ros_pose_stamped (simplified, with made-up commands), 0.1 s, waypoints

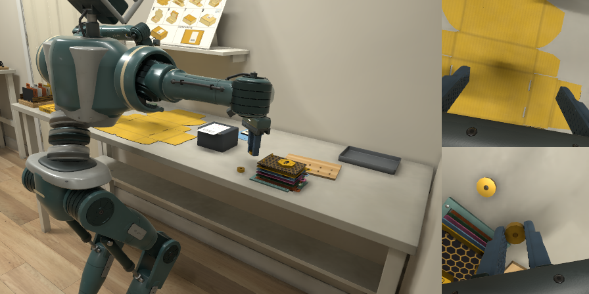R 324 -405 858, -1 0 -100, 52 86 -1, 23. L 400 139 1006, 38 1 -92, 3 -100 0, 110. Base. Camera -566 -916 1251, 76 55 -35, 60 -80 5
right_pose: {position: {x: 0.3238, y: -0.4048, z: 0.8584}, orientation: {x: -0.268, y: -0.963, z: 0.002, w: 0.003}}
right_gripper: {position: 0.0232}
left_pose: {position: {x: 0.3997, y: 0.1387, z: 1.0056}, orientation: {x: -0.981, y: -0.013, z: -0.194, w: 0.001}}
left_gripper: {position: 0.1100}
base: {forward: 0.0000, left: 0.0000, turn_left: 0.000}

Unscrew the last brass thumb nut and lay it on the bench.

right_pose: {position: {x: 0.3224, y: -0.3980, z: 0.8177}, orientation: {x: -0.382, y: -0.924, z: 0.001, w: 0.004}}
right_gripper: {position: 0.0142}
left_pose: {position: {x: 0.3991, y: 0.1386, z: 1.0050}, orientation: {x: -0.982, y: -0.014, z: -0.189, w: 0.000}}
base: {forward: 0.0000, left: -0.0002, turn_left: -0.001}
